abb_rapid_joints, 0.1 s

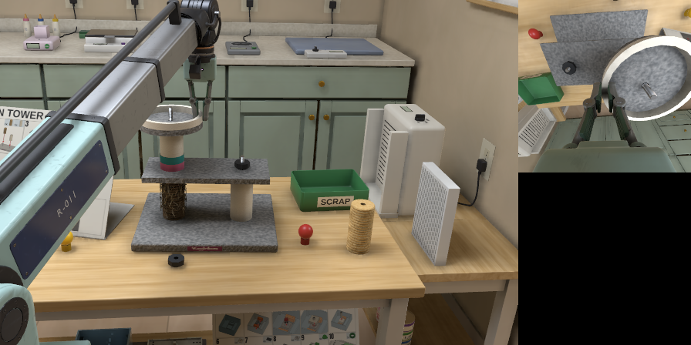R joints 20 105 181 181 0 -105 -16, 795 -277 1016, 0 0 -100, 7 100 0, 9. Torso joints 543. Base. Camera -460 -279 1405, 91 -10 -39, -10 -99 3
MoveAbsJ [20.4,104.9,181.1,181.2,0.1,-104.8,-16.4], vmax, fine, tool0;
g_MoveTo 9.5;
Set_torso [543.0];
Set_base [0.0,0.0,0.0];

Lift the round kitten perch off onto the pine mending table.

g_MoveTo 0.3;
Set_base [0.0,0.2,0.0];
